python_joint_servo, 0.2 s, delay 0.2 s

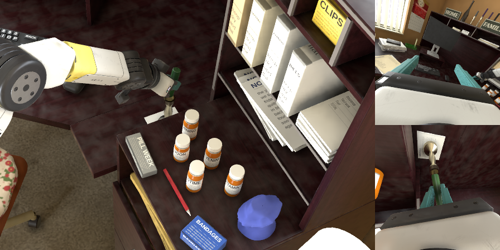R joints 59 42 -13 82 42 7 -38, 386 -878 914, 26 -61 -74, 92 39 1, 21. L joints -11 17 -4 143 132 65 23, 549 -82 1130, 62 -78 -8, -75 -62 22, 110. Camera -506 -354 2148, 49 -33 -81, -46 -89 8
right.servo_j([1.023, 0.740, -0.235, 1.435, 0.727, 0.127, -0.659])
right.gripper.move(0.021)
left.servo_j([-0.189, 0.292, -0.062, 2.497, 2.305, 1.131, 0.398])
left.gripper.move(0.110)

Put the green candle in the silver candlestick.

right.servo_j([1.018, 0.747, -0.239, 1.437, 0.723, 0.117, -0.657])
right.gripper.move(0.000)
